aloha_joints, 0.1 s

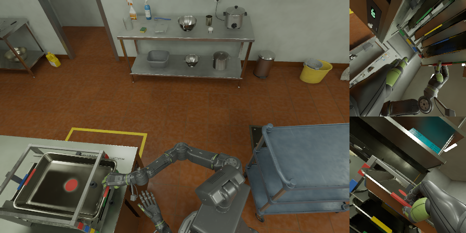R joints 74 3 -73 83 9 -49 61, 607 174 318, 56 36 -74, 63 39 67, 0, tips 16 37 122, 21 50 124, 4 48 123, -12 47 121, -27 48 109. L joints -21 -1 -5 107 144 -39 38, 399 114 209, 36 -20 91, -81 41 41, 28, tips 55 -104 75, 27 -143 97, 5 -151 105, -18 -145 97, -40 -124 84. Torso joints 456. Base. Camera 28 286 1406, 36 -52 -78, -86 -51 -5
[-0.359, -0.026, -0.092, 1.869, 2.511, -0.680, 0.658, 0.29, 0.055, -0.104, 0.075, 0.027, -0.143, 0.097, 0.005, -0.151, 0.105, -0.018, -0.145, 0.097, -0.040, -0.124, 0.084, 1.284, 0.058, -1.267, 1.451, 0.163, -0.858, 1.068, 0.00, 0.016, 0.037, 0.122, 0.021, 0.050, 0.124, 0.004, 0.048, 0.123, -0.012, 0.047, 0.121, -0.027, 0.048, 0.109, 0.456, 0.000, 0.000, 0.000]

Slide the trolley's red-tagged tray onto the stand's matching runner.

[-0.362, -0.027, -0.093, 1.873, 2.510, -0.679, 0.657, 0.30, 0.055, -0.104, 0.075, 0.027, -0.143, 0.097, 0.005, -0.154, 0.101, -0.018, -0.145, 0.097, -0.040, -0.124, 0.084, 1.282, 0.058, -1.267, 1.454, 0.161, -0.866, 1.069, 0.00, 0.017, 0.069, 0.107, 0.018, 0.024, 0.108, 0.005, 0.036, 0.115, -0.011, 0.042, 0.119, -0.026, 0.047, 0.108, 0.456, 0.007, 0.002, 0.000]
